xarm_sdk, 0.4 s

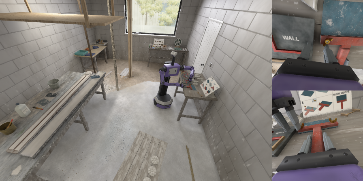R 419 232 868, 35 92 -17, 94 -35 0, 37. L 347 340 890, 1 0 -100, 88 -48 1, 44. Base. Camera 2109 -1390 2324, -76 21 -61, 25 97 2
right.set_servo_cartesian([419.2, 232.2, 867.8, 180.0, -80.1, 69.5])
right.set_gripper_position(339)
left.set_servo_cartesian([346.7, 339.9, 890.3, 179.6, 0.0, 61.5])
left.set_gripper_position(401)
base.move(0.0, 0.0, 0.0)

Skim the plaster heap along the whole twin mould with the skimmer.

right.set_servo_cartesian([421.1, 231.3, 867.9, 180.4, -80.2, 68.4])
right.set_gripper_position(3)
left.set_servo_cartesian([359.3, 385.0, 889.4, 180.0, 0.0, 61.7])
